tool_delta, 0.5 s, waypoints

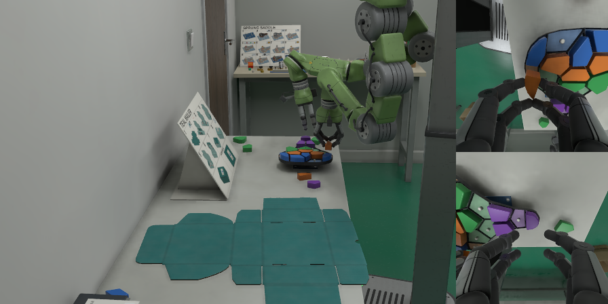R 301 654 2143, 23 97 -2, 11 0 99, 40, tips 19 -28 147, 18 28 147, -18 28 147, -18 -28 147. L 350 675 1981, 4 97 22, -98 0 18, 17, tips 19 16 146, 18 -17 146, -18 -5 142, -18 7 142. Base. Camera 769, -1 34 94, 100 3 0

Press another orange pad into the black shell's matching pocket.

R500500500501499501500t500500500i500500500m500500500r500500500 L499501503497500487485t500487494i500520492m500506497r500492496 B500500500
